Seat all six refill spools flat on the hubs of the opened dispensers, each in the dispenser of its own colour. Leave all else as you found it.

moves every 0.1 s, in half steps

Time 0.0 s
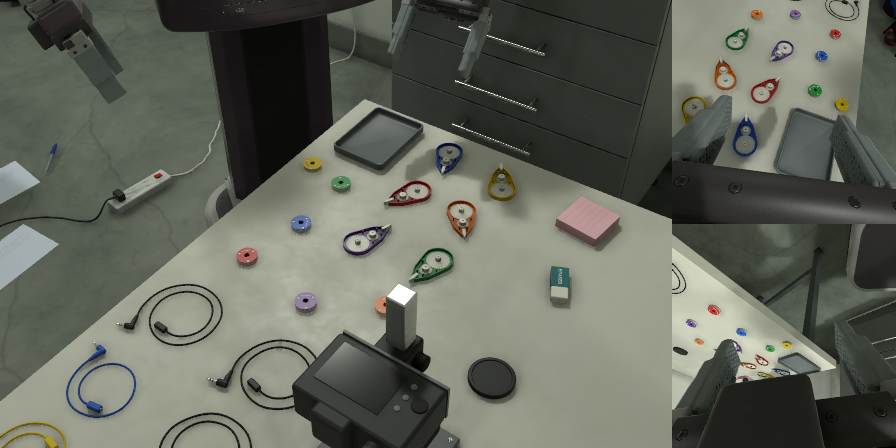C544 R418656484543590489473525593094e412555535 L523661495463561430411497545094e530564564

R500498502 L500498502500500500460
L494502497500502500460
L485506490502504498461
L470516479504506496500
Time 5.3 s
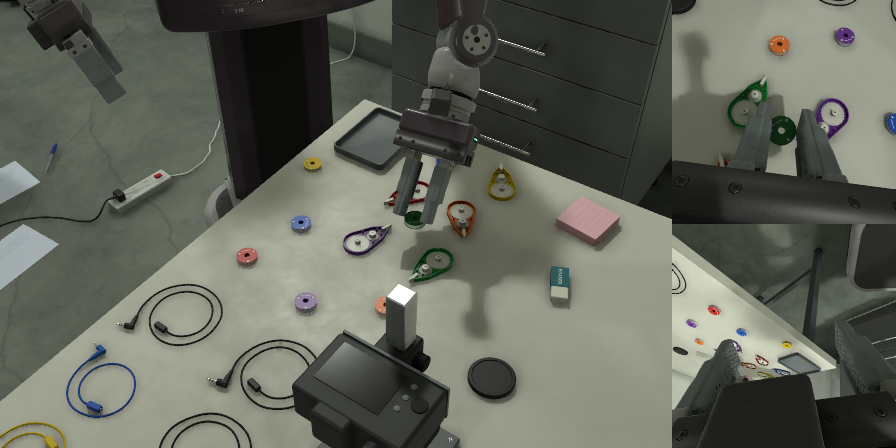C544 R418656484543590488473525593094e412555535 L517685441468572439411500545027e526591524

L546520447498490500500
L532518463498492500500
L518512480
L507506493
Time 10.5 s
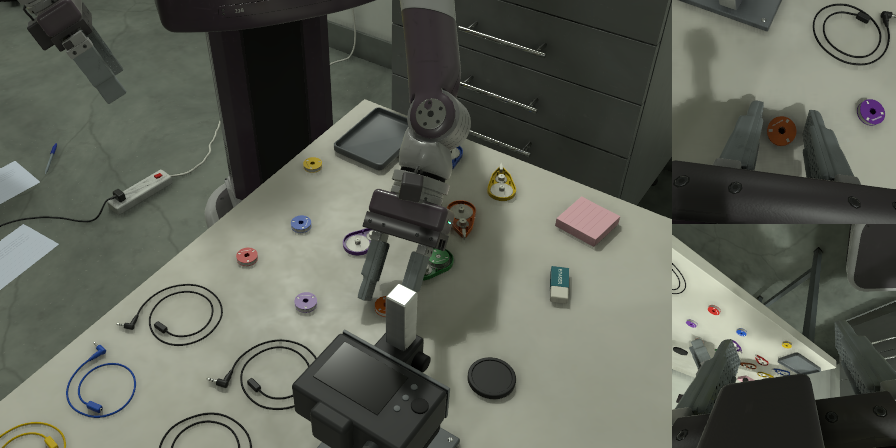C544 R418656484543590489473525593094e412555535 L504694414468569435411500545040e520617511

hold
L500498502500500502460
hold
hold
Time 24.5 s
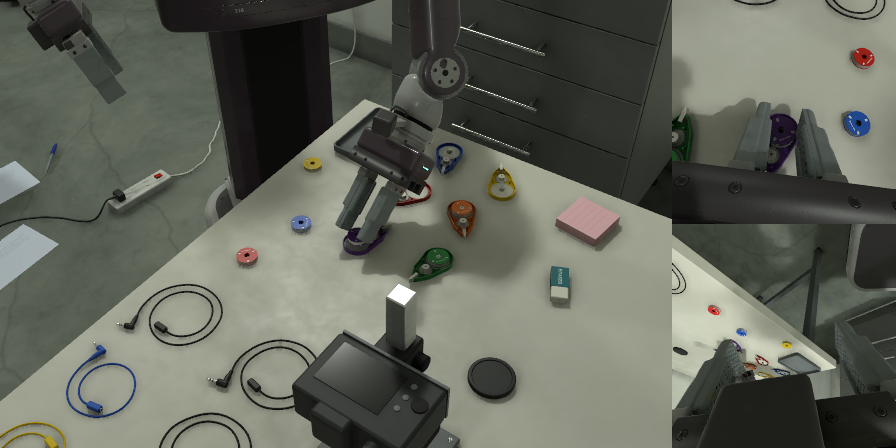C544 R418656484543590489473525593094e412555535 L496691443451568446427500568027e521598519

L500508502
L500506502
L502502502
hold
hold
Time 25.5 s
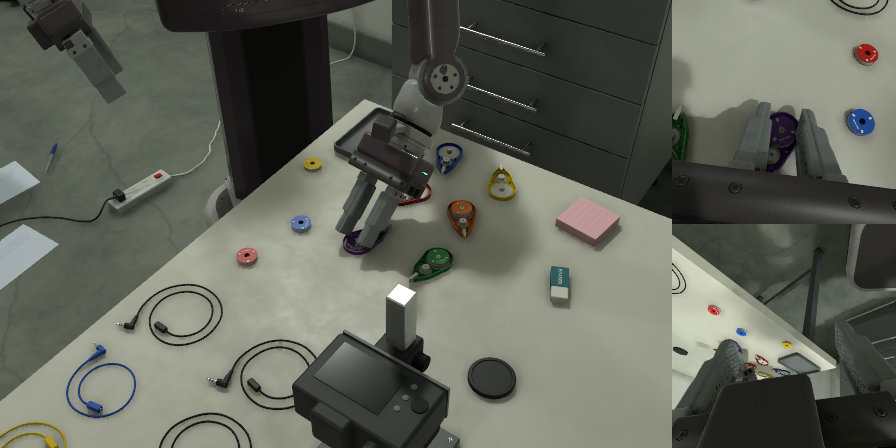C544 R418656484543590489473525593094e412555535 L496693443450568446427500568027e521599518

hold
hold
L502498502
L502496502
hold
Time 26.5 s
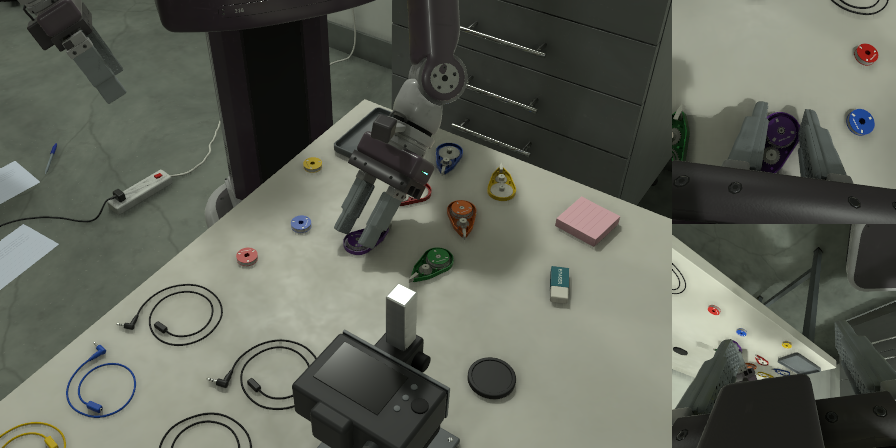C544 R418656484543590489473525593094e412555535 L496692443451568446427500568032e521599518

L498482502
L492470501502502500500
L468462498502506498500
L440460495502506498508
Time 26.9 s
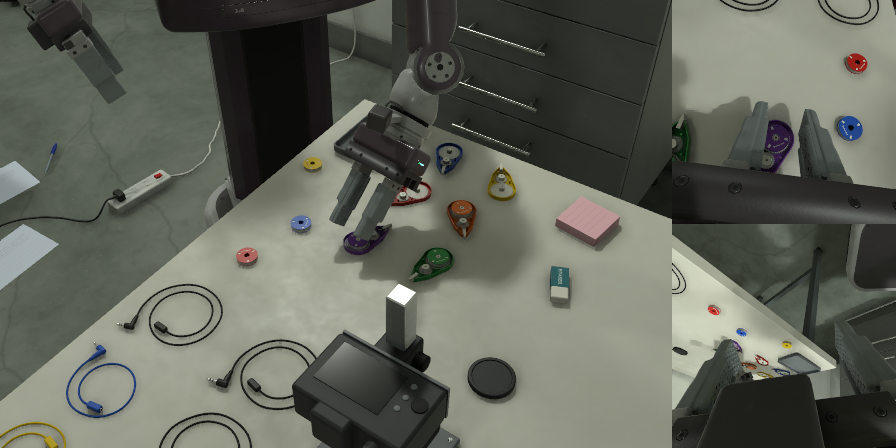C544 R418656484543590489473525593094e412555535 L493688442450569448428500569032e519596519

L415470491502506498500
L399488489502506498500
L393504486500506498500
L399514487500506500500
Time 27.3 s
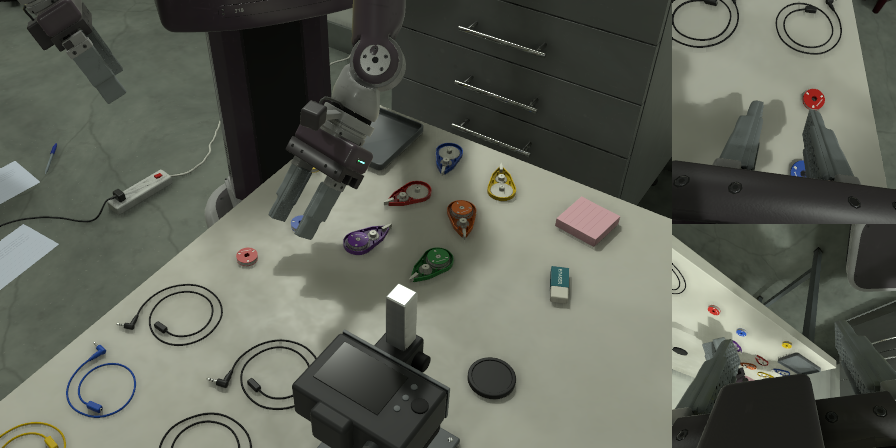C544 R418656484543590489473525593094e412555535 L473685440449571451431500572040e508596519

L418520491500506500500
L444520496500504500500
L470514499
L488506499
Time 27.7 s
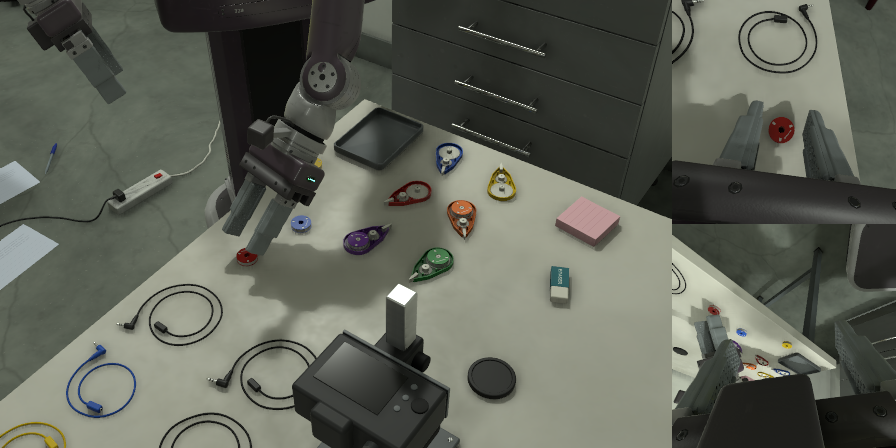C544 R418656484543590489473525593094e413555535 L460689438448571453433500574040e501601517

L498500500500500500500
L500498502
hold
hold
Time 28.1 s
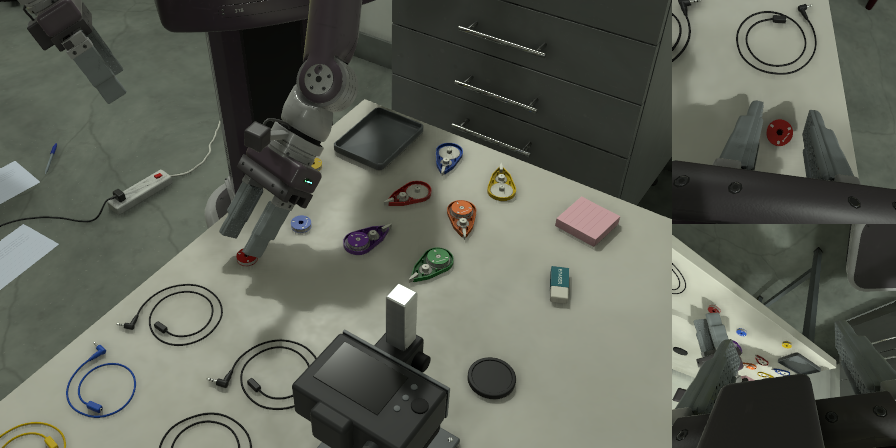C544 R418656484543590489473525593094e412555535 L459689438448571453433500574040e500602517

L502506502
L500514502
L500518502
L500516502
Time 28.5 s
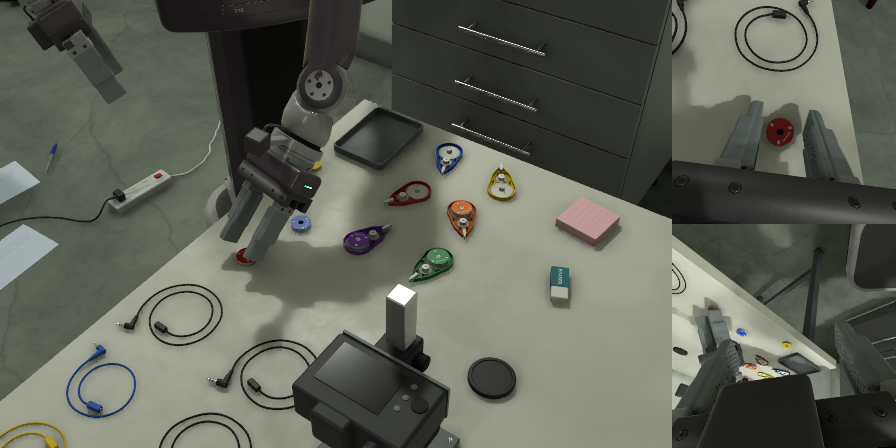C544 R418656484543590489473525593094e412555535 L459692438448571453433500574040e500604516

L502512502
L502506502
hold
hold
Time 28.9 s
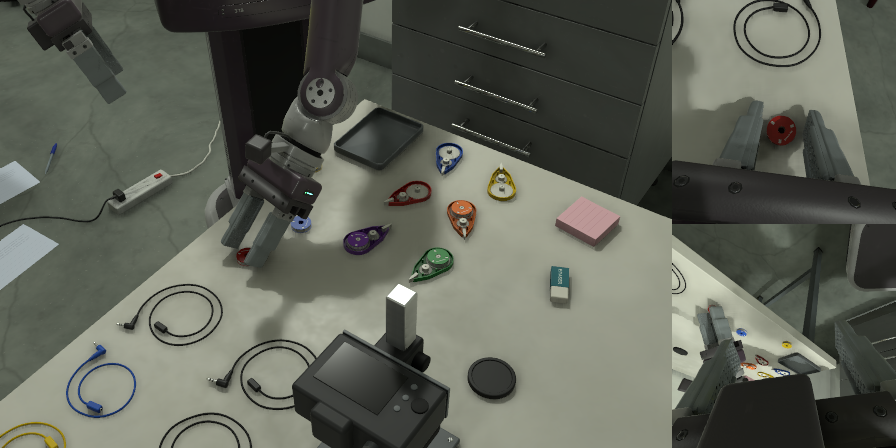C544 R418656484543590489473525593094e412555535 L459694438448571453433500574040e500606516

L502498502500500500460
hold
hold
hold
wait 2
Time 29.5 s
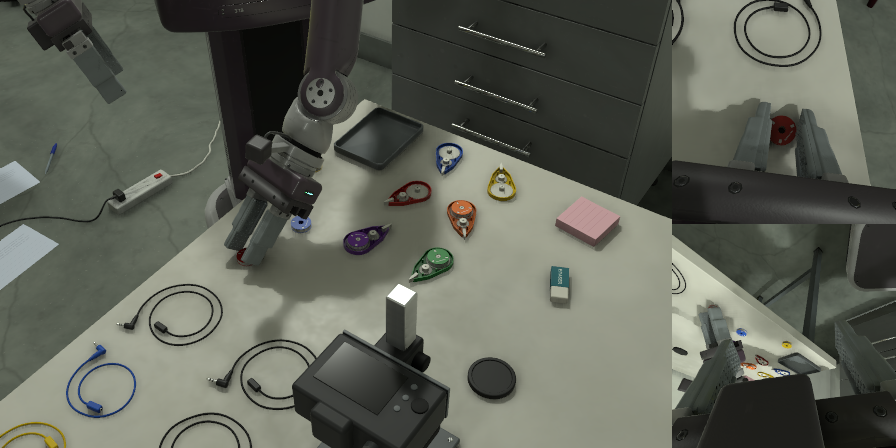C544 R418656484543590489473525593094e412555535 L459694438448571453433500574027e500606516

L502484504500496500500
L507468507500492500500
L527456515500488500500
L548454525500488500500
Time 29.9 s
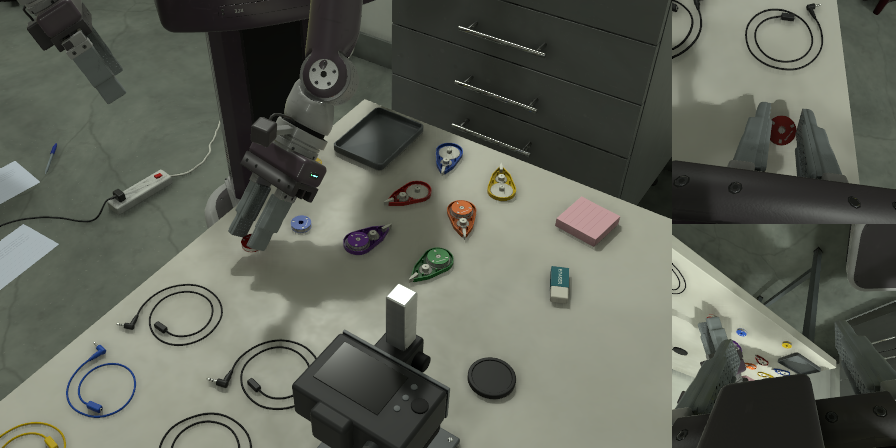C544 R418656484543590489473525593094e412555535 L463687440451571450428500570027e501600518

L570462538500486500500
L586474546500486500500
L593486550500484500500
Re500500500 L593494550502484500500e544462523
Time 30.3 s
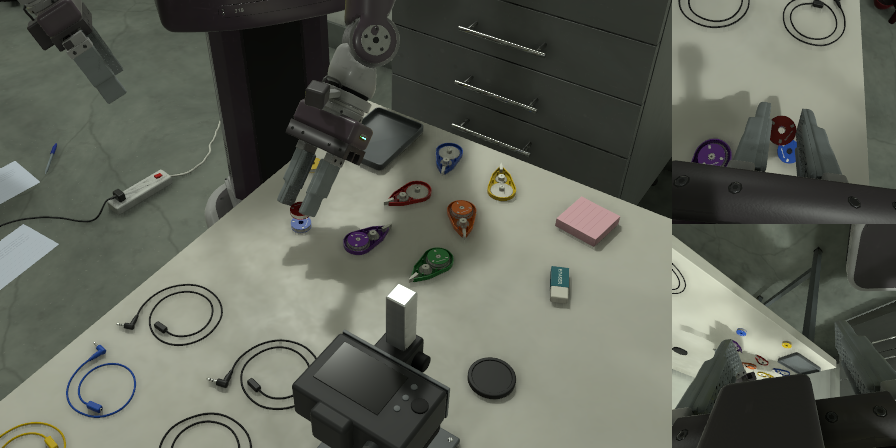C544 R418656484543590489473525593094e412555535 L480682448457571444421500561027e508589525

L595500551502486500500
L595504551500486498500
L595510551500484500500
L593514548502484500500
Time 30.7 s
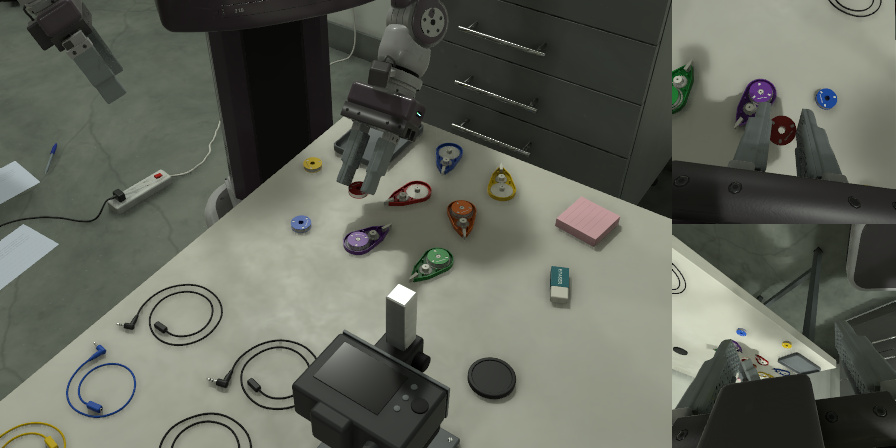C544 R418656484543590489473525593094e412555535 L499684458463571440415500552027e518584529

L591518546502484500500
L588522546500486498500
L572524538500488498500
L553520528500490500500
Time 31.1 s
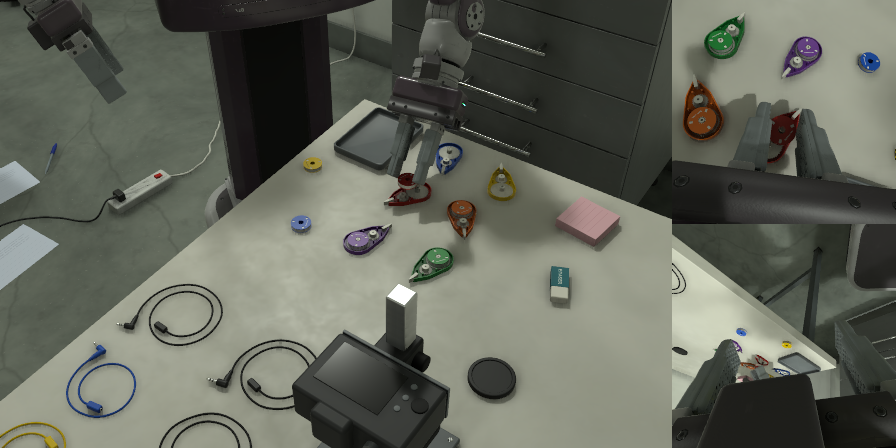C544 R418656484543590489473525593094e412555535 L516688466469571437410500544027e527584533

L528514517500492500500
L513506507
hold
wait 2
L500500500
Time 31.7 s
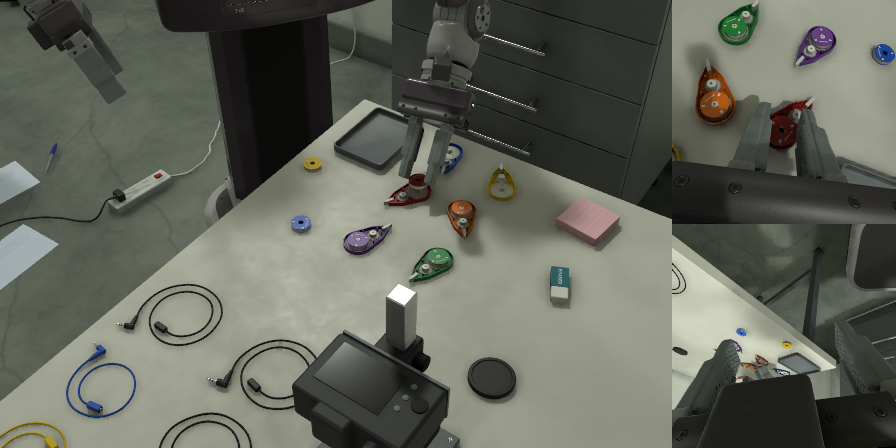C544 R418656484543590489473525593094e412555535 L518690468470571436409500542027e529585533

L500502500
L500504500
L500506502
L500508502
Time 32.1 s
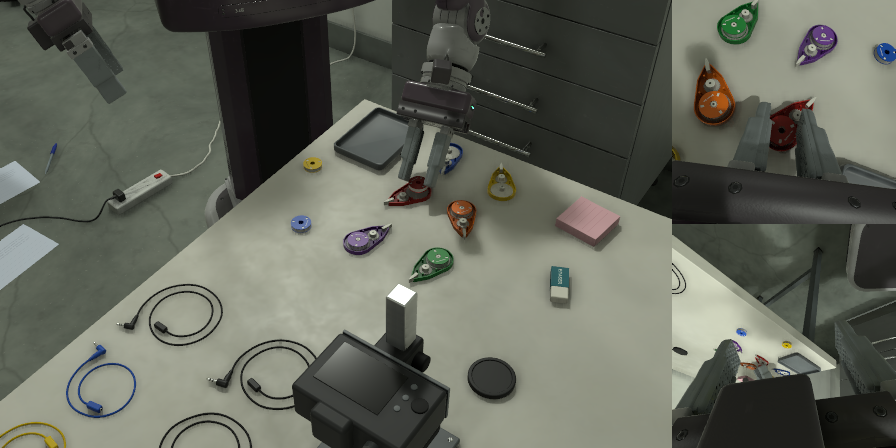C544 R418656484543590489473525593094e412555535 L518691467470571436409500542027e529586532

L500506502
L500504500
hold
hold
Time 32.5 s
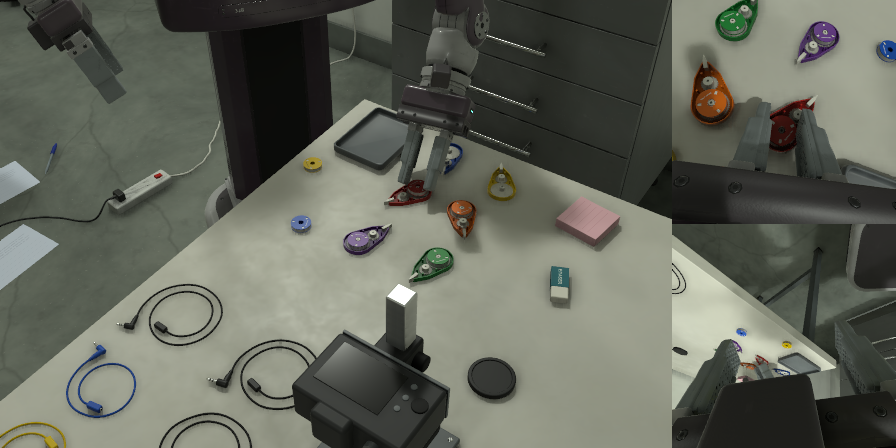C544 R418656484543590489473525593094e412555535 L518692467470571436409500542027e529587532

hold
L502502502
L502506502
hold
L500498502
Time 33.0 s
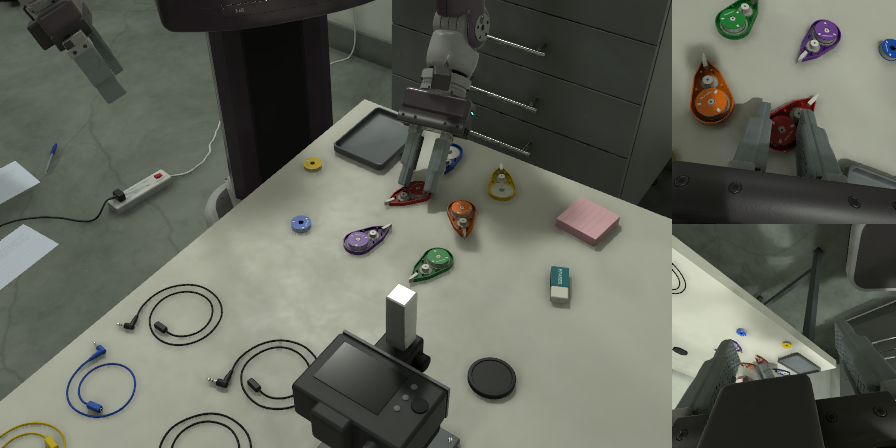C544 R418656484543590489473525593094e412555535 L518693467470571436409500542027e529588531

hold
hold
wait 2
L500498502500500500510
L500498502500500500505
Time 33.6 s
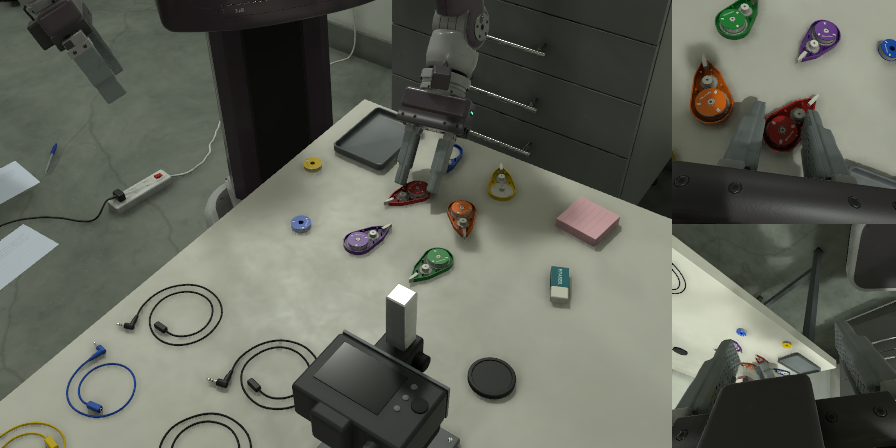C544 R418656484543590489473525593094e412555535 L518693467470571436409500542037e529588531

hold
hold
L500496502
L500484502
L494472499
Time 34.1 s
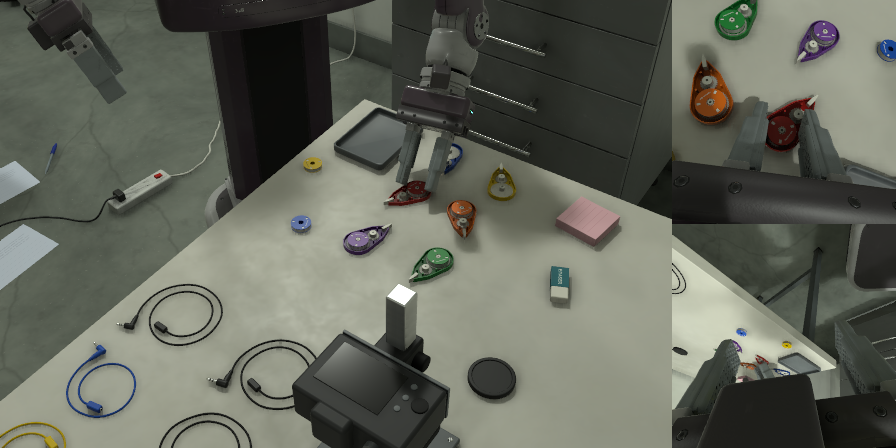C544 R418656484543590489473525593094e412555535 L518692467470571436409500542032e529587532

L475460491502502498500
L451456485502502498509
L428466476
L411480468502500500500
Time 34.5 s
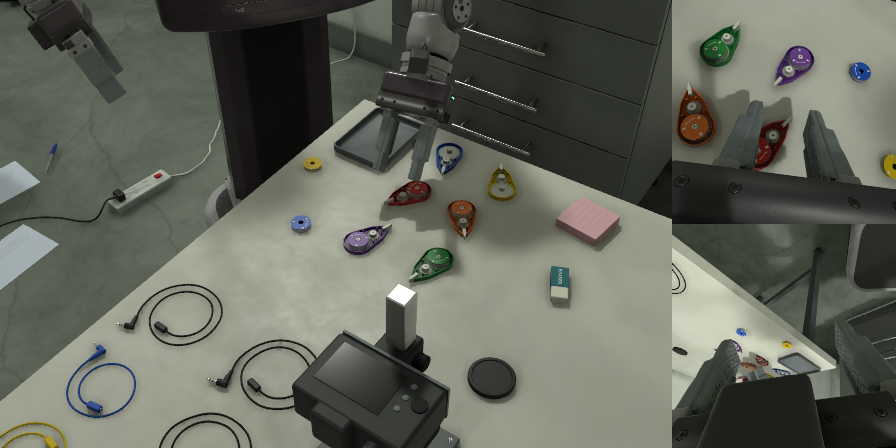C544 R418656484543590489473525593094e412555535 L509684464471572437410501543041e522581534

L405492465
L403502465502502500500
L407512468
L413516470
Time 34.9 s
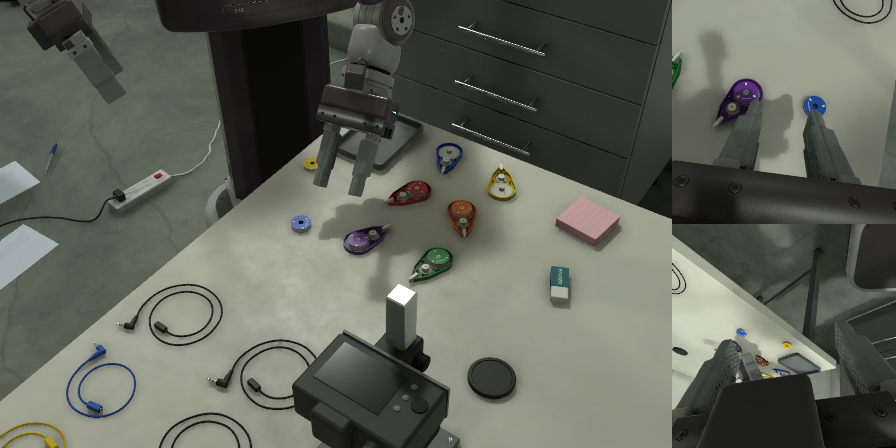C544 R418656484543590489473525593094e412555535 L489685456471573439410500543041e510584531

L430520476500500500500
L451520485
L475514491500502500500
L490506497
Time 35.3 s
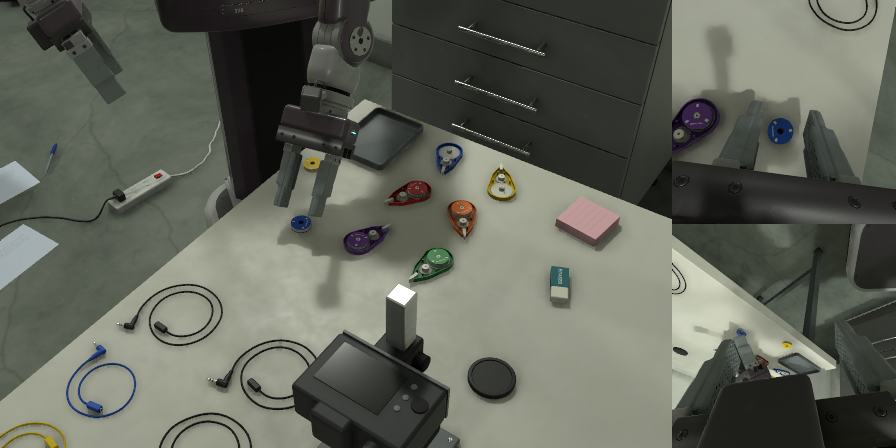C544 R418656484543590489473525593094e412555535 L477689452471574439410500544041e503590528

L498500500500500500500
hold
hold
hold
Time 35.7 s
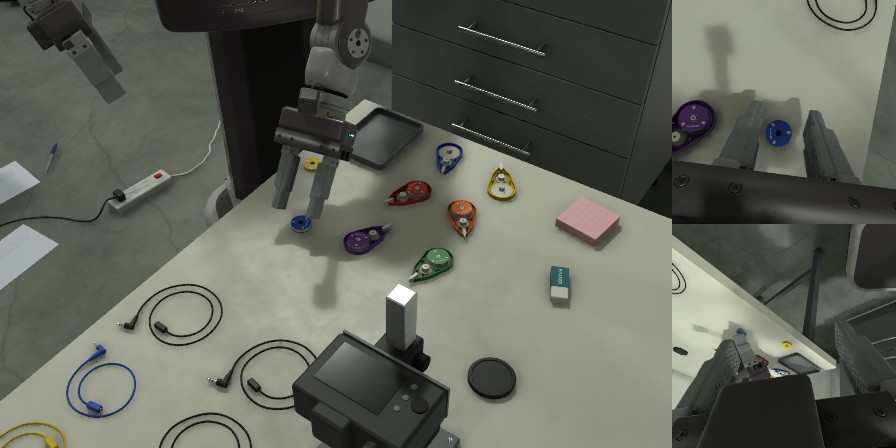C544 R418656484543590489473525593094e412555535 L477689452471574440410500544041e502590528

L502506502
L504514502
L504518502
L502518502
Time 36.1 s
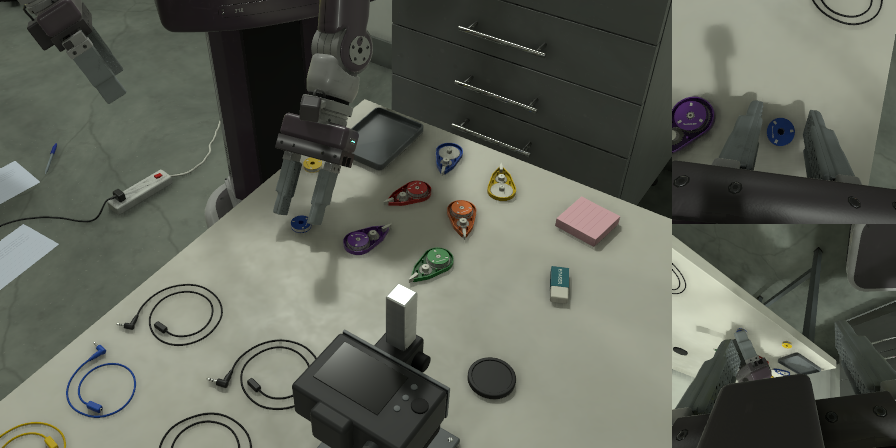C544 R418656484543590489473525593094e412555535 L477692452471574440410500544041e502592527

L500512502
L500506502
hold
hold
hold
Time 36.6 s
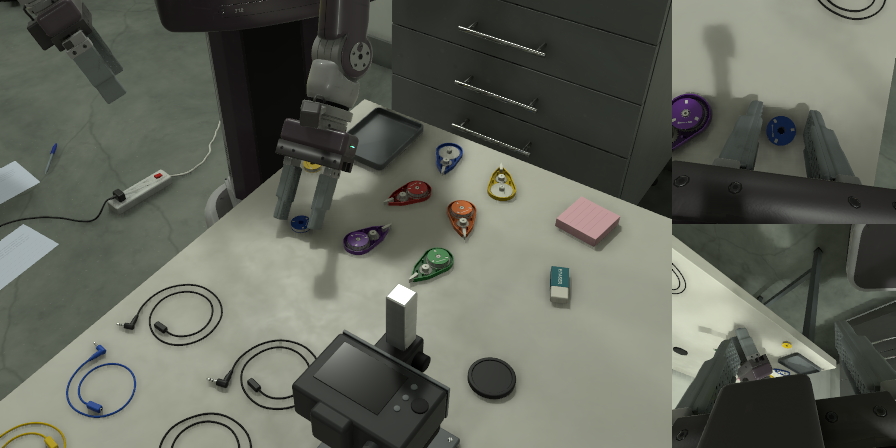C544 R418656484543590489473525593094e412555535 L477694452471574440410500544041e502594527

L502498502500500500460
hold
hold
hold
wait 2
